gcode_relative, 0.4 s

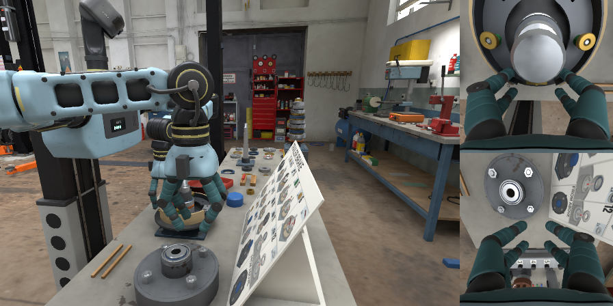R 465 -378 1042, 0 0 -100, 100 -1 0, 27, tips 19 -21 131, 19 22 131, -19 21 131, -19 -21 131. L 279 -76 926, -2 1 -100, 0 -100 -1, 66, tips 18 41 131, 19 -41 131, -19 -40 131, -19 40 131. Base. Camera 584 -749 1258, -15 96 -25, 99 15 -1

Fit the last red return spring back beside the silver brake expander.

T1 G91 G1 X0.0 Y0.0 Z0.0 A0.0 B0.0 C0.0 S26.6
T2 G91 G1 X0.3 Y-0.3 Z21.7 A0.0 B0.0 C0.0 S67.6
T2 M100 (index) 0.0 1.4 0.1
